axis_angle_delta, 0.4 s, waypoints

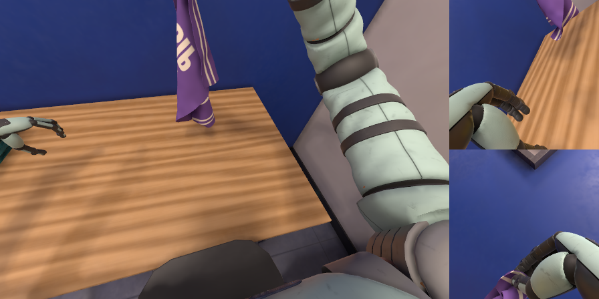R 570 -44 1314, 53 20 -82, 77 29 57, 0, tips 13 36 102, 16 47 104, 3 47 104. L 520 348 995, 16 -14 -98, -73 65 -21, 45, tips 12 -11 105, 18 -68 105, 3 -69 105. Base. Head -15 45. Camera 147 -20 1339, 57 -18 -80, -26 -97 4

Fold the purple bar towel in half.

right position: 0.3 1.1 0.0; rotation: 0.19 -0.34 0.92 1.6; thumb: 0.3 1.7 -0.8; index: 0.1 -1.3 -0.6; middle: 0.0 -0.5 -0.3
left position: -0.1 0.2 -0.2; rotation: -0.91 -0.41 0.00 0.7; gripper: 4.6; thumb: 0.0 0.0 0.0; index: 0.0 0.0 0.0; middle: 0.0 0.0 0.0
base: 0.0 0.0 0.0
head: 0.1 0.0
